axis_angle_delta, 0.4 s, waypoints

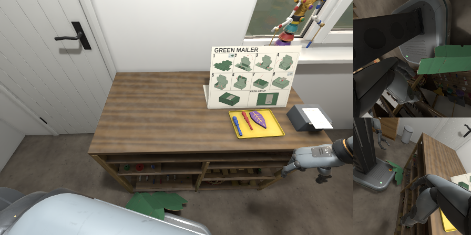R 381 -331 889, -11 -24 -97, 13 96 -25, 53, tips 16 -1 124, 28 93 125, 6 44 75, -13 40 66. L 13 214 524, 92 12 -39, 14 81 58, 44, tips 17 -16 124, 26 -77 125, 6 -77 125, -15 -77 121. Base. Head 15 52. Camera 122 19 1401, 59 16 -79, 26 -97 0

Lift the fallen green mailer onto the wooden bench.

right position: 0.0 0.0 0.0; gripper: 5.3; thumb: 0.0 0.1 0.0; index: 0.0 0.0 0.0; middle: 0.0 0.0 0.0; ring: 0.0 0.0 0.0
left position: -0.8 -1.7 0.5; rotation: 0.63 -0.42 -0.66 11.5; gripper: 4.4; thumb: 0.0 0.0 0.0; index: 0.0 0.0 0.0; ring: 0.0 0.0 0.0
base: 0.0 0.0 0.0
